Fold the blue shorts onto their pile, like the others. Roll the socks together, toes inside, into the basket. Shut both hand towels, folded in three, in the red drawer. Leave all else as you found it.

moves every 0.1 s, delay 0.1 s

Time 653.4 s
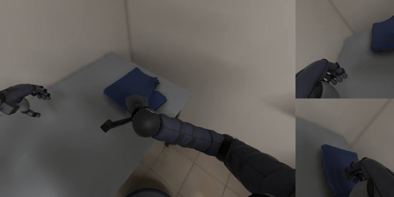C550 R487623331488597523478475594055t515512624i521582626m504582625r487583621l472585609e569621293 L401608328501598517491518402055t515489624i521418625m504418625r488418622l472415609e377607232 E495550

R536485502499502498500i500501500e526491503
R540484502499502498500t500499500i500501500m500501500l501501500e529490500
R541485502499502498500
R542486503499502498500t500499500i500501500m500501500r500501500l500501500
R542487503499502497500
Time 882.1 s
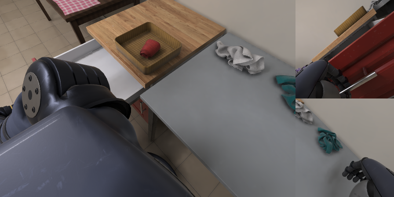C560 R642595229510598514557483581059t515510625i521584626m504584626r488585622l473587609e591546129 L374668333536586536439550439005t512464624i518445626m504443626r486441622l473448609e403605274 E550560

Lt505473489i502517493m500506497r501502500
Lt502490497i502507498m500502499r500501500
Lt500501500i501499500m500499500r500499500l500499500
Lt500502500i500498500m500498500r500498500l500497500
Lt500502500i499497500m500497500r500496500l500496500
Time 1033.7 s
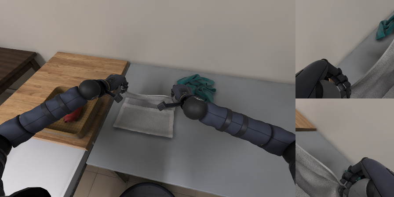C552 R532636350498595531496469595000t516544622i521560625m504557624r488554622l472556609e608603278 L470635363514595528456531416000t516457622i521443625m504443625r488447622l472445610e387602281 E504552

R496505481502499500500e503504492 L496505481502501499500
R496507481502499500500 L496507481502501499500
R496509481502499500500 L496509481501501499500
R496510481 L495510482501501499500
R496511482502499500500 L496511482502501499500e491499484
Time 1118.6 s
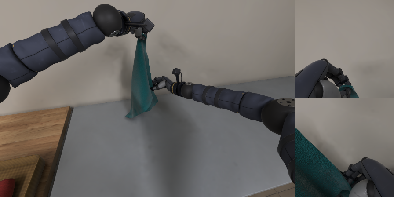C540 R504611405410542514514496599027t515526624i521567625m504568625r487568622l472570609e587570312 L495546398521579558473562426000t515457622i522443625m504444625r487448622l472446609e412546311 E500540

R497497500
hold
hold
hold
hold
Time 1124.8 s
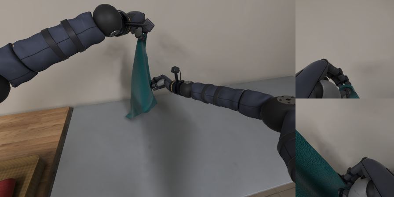C540 R503610405410542514514496599001t516540624i522556626m504556625r488551622l472553609e587569312 L495546398521579558473562426000t515457622i522443625m504444625r487448622l472446609e412546311 E500540

R501499499500500499500
R505497499501499498500 L498499499
R509493498503498496500 L496498500
R512490497504497494500 L495496500
R514488497505497493500 L494496500501501500500
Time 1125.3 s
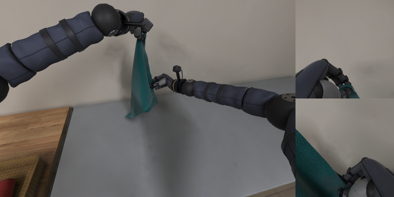C540 R506607404413547513511492599001t516540624i522556626m504556625r488550622l472552609e589565311 L494546398521579558473562426000t515457622i522443625m504444625r487448622l472446609e411546310 E500540

R515486497506496492500 L492496501
R515485497506496491500 L492496501
R515484499506496491500 L491495501501501499500
R514483498506495491500 L491495502
R513482498506496491500 L491496502
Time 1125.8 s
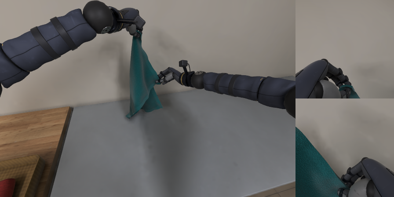C540 R515600403420559513501480598001t516540624i522556626m504556625r488550622l472552609e594555309 L489544399523578559472563427000t515457622i522443625m504444625r487448622l472446609e408546309 E500540

R512482499506497491500e503476495 L491496502500501500500
R512481499507497491500e502476495 L490495502501502500500
R511479499507497491500e502478495 L489495502
R510479499507497491500 L489495502500501500500
R509478499507497491500 L489496502500502500500
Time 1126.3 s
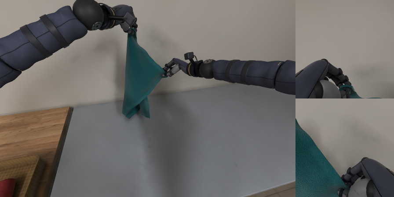C540 R521589403431570517491468594001t516540624i522556626m504556625r488550622l472552609e596543306 L484541400524577559471563429000t515457622i522443625m504444625r487448622l472446609e405546307 E500540

R509478499506497491500 L490496502501502500500
R508477500506497492500 L490496502
R507477500507498492500 L490496502500501499500
R506477500508498492500 L490497502500502499500
R506476499508499492500 L491498502501501500500
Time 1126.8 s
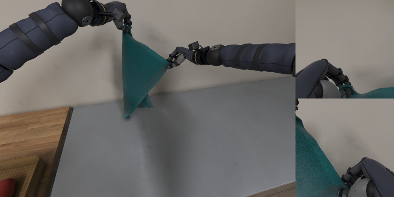C540 R526577403442578524481458589001t517540624i522556626m504556625r488550622l472552609e595532302 L478539401527577558469564430000t515457622i522443625m504444625r487448622l472446609e402546306 E500540

R505476499508500493500 L492497502
R505475500508500493500 L492497501
R505475500508500493500 L492497501501501500500
R504474499509500494500 L492498501
R502474499509500494500 L492499502e496498497
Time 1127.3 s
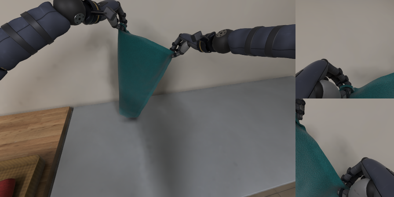C540 R529563403452580537474447581001t517540624i522556626m504556625r488550622l472552609e595523298 L474538402527576559468565431000t515457622i522443625m504444625r487448622l472446609e399547304 E500540

R502475499508500493500 L494498502500501499500e497497497
R502475500508501494500 L495498501
R502475500507502495500 L495499501501500500500
R501475499507502495500t500516494 L495498502501500500500
R501475499507502495500 L496498502501501500500
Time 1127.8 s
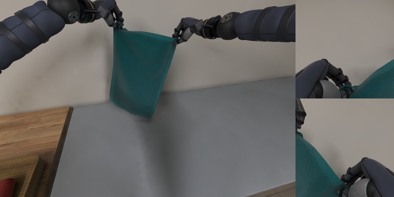C540 R531549404462578550470439573001t517540624i522557626m504556625r488550622l472552609e592514293 L471537404528575560468566432000t515457622i522443625m504444625r487448622l472446609e398546303 E500540

R501476500507502496500 L496498501
R500477500506502496500 L497499501
R500481500505502496500 L498500501
R499485500504502497500 L498500501500501500500
R500490500503501498500
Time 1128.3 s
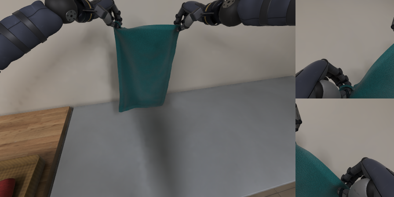C540 R531538404470575559468434568001t517540624i522557626m504556625r488550622l472552609e588507289 L469537404529575560467567433000t515457622i522443625m504444625r487448622l472446609e398546303 E500540

R500494499
hold
hold
hold
hold
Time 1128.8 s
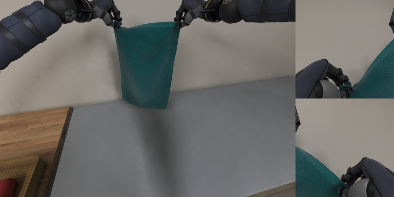C540 R531537404471574560467433567001t517540624i522557626m504556625r488550622l472552609e588506289 L469537404529575560467567433000t515457622i522443625m504444625r487448622l472446609e398546303 E500540

hold
hold
hold
hold
hold
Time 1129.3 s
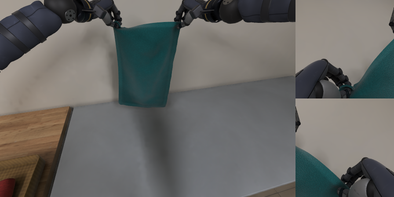C540 R531537404471574560467433567001t517540624i522557626m504556625r488550622l472552609e588506289 L469537404529575560467567433000t515457622i522443625m504444625r487448622l472446609e398546303 E500540

hold
hold
hold
hold
hold
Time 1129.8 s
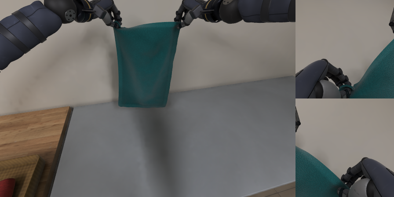C540 R531537404471574560467433567001t517540624i522557626m504556625r488550622l472552609e588506289 L469537404529575560467567433000t515457622i522443625m504444625r487448622l472446609e398546303 E500540

hold
hold
hold
hold
hold
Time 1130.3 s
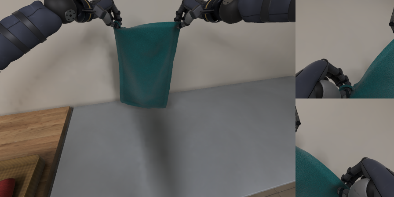C540 R531537404471574560467433567001t517540624i522557626m504556625r488550622l472552609e588506289 L469537404529575560467567433000t515457622i522443625m504444625r487448622l472446609e398546303 E500540

hold
hold
hold
hold
hold
